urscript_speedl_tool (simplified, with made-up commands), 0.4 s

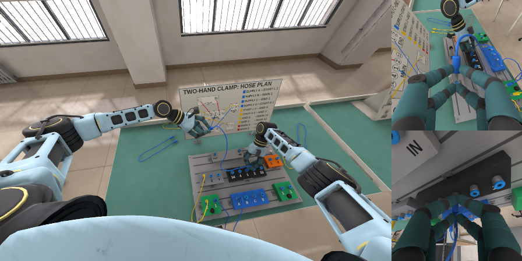R 295 685 268, -18 87 -46, 94 0 -35, 0, tips 19 -5 129, 19 7 131, -19 6 130, -19 -8 131. L 46 486 354, 80 60 -3, -4 0 -100, 5, tips 18 10 130, 19 -11 130, -19 -6 130, -19 4 130. Base. Camera 764, 0 81 59, 100 0 0

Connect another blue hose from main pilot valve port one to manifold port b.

right: speedl(in_tool([0.000, 0.000, -0.001, 0.00, 0.00, 0.00]), a=5)
right: rq_move(223)
right: set_thumb([0.000, -0.004, 0.002])
right: set_index([0.000, 0.006, 0.001])
right: set_middle([0.000, 0.007, 0.001])
right: set_ring([0.000, -0.011, 0.002])
left: speedl(in_tool([0.000, 0.000, 0.000, 0.00, 0.00, 0.00]), a=5)
left: rq_move(255)
left: set_thumb([0.000, 0.000, 0.000])
left: set_index([0.000, 0.000, 0.000])
left: set_middle([0.000, 0.000, 0.000])
left: set_ring([0.000, 0.000, 0.000])
set_base([0.000, 0.000, 0.000])
